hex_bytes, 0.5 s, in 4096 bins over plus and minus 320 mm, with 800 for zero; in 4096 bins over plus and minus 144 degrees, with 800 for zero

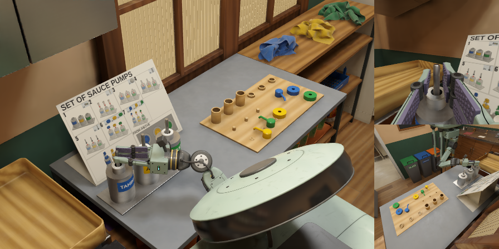R -225 869 1006, -100 -7 6, 6 0 100, 22. Base. Camera 1042, -2 60 80, 100 3 0

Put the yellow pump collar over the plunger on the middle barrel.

83E7E17C080175C7FB768800800800
